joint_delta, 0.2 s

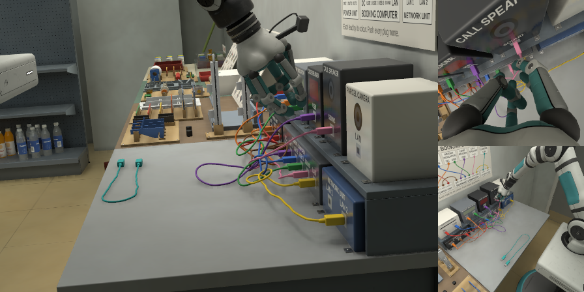R joints 19 37 95 34 22 123, 728 -170 191, 51 5 -86, -85 -16 -51, 37, tips 0 28 100, 18 -9 148, 17 18 149, -13 23 149, -19 -7 148. Torso joints 710. Base. Camera 556 -1286 379, 3 97 -23, 100 -4 -7

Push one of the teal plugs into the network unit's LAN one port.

R496487522501503478506t500500500i503501500m501506500r496502499l498500499 B500500500
